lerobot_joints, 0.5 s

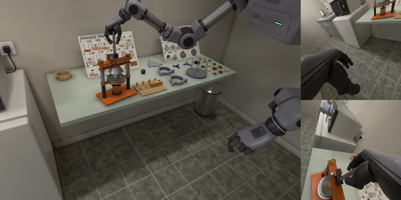R joints 38 10 84 -1 -86 14, 647 -372 1135, 0 -1 -100, 95 -30 0, 19, tips 15 30 125, 22 64 126, 5 64 125, -11 40 65, -27 37 58. L joints -48 12 139 15 -60 5, 200 256 948, -14 -16 -98, -99 10 12, 59, tips 15 -9 124, 24 -84 125, 5 -84 126, -11 -40 66, -27 -37 60. Torso joints 690. Base. Camera 654 650 1479, -18 -79 -58, -98 18 6
{"right_j1.pos": 38.1, "right_j2.pos": 9.6, "right_j3.pos": 83.6, "right_j4.pos": -1.4, "right_j5.pos": -86.1, "right_j6.pos": 13.6, "right_grip.pos": 20, "right_thumb_x.pos": 15.0, "right_thumb_y.pos": 29.6, "right_thumb_z.pos": 124.6, "right_index_x.pos": 21.9, "right_index_y.pos": 63.7, "right_index_z.pos": 125.8, "right_middle_x.pos": 5.0, "right_middle_y.pos": 63.7, "right_middle_z.pos": 125.2, "right_ring_x.pos": -11.3, "right_ring_y.pos": 40.1, "right_ring_z.pos": 64.6, "right_little_x.pos": -27.0, "right_little_y.pos": 37.3, "right_little_z.pos": 58.3, "left_j1.pos": -48.1, "left_j2.pos": 11.9, "left_j3.pos": 139.0, "left_j4.pos": 15.1, "left_j5.pos": -59.8, "left_j6.pos": 5.0, "left_grip.pos": 62, "left_thumb_x.pos": 15.1, "left_thumb_y.pos": -9.5, "left_thumb_z.pos": 124.3, "left_index_x.pos": 23.9, "left_index_y.pos": -83.9, "left_index_z.pos": 125.4, "left_middle_x.pos": 5.0, "left_middle_y.pos": -83.9, "left_middle_z.pos": 125.7, "left_ring_x.pos": -11.3, "left_ring_y.pos": -40.2, "left_ring_z.pos": 65.9, "left_little_x.pos": -27.0, "left_little_y.pos": -37.2, "left_little_z.pos": 59.7, "t1.pos": 689.7, "forward.pos": 0.0, "left.pos": 0.0, "turn_left.pos": 0.0}

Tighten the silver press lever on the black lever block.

{"right_j1.pos": 46.5, "right_j2.pos": 21.3, "right_j3.pos": 71.1, "right_j4.pos": 43.8, "right_j5.pos": -92.8, "right_j6.pos": -42.6, "right_grip.pos": 20, "right_thumb_x.pos": 15.0, "right_thumb_y.pos": 30.4, "right_thumb_z.pos": 124.6, "right_index_x.pos": 22.3, "right_index_y.pos": 63.7, "right_index_z.pos": 125.8, "right_middle_x.pos": 5.0, "right_middle_y.pos": 63.8, "right_middle_z.pos": 125.2, "right_ring_x.pos": -11.3, "right_ring_y.pos": 39.9, "right_ring_z.pos": 66.1, "right_little_x.pos": -27.1, "right_little_y.pos": 37.5, "right_little_z.pos": 59.1, "left_j1.pos": -48.1, "left_j2.pos": 11.9, "left_j3.pos": 139.0, "left_j4.pos": 15.0, "left_j5.pos": -59.8, "left_j6.pos": 5.0, "left_grip.pos": 62, "left_thumb_x.pos": 15.0, "left_thumb_y.pos": -9.7, "left_thumb_z.pos": 124.3, "left_index_x.pos": 24.1, "left_index_y.pos": -84.3, "left_index_z.pos": 125.4, "left_middle_x.pos": 5.0, "left_middle_y.pos": -83.8, "left_middle_z.pos": 125.7, "left_ring_x.pos": -11.6, "left_ring_y.pos": -40.8, "left_ring_z.pos": 65.2, "left_little_x.pos": -27.1, "left_little_y.pos": -37.2, "left_little_z.pos": 59.4, "t1.pos": 689.8, "forward.pos": 0.0, "left.pos": 0.0, "turn_left.pos": 0.0}
